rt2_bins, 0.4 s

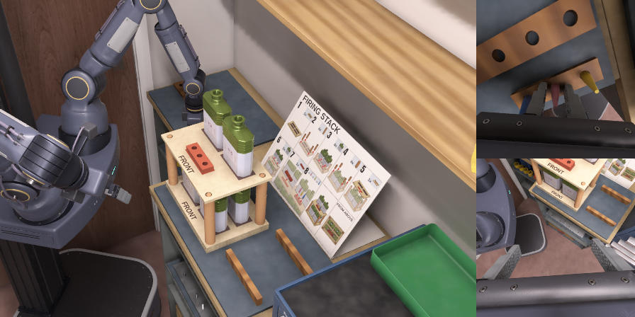R 349 -339 440, 10 54 -84, 98 -18 0, 110. L 368 327 40, 0 0 -100, 16 -99 0, 27. Base. Camera 789 -1114 1300, -14 73 -67, 98 20 1

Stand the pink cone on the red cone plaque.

0 128 128 128 128 128 128 0 128 127 128 128 128 128 200 128 128 128
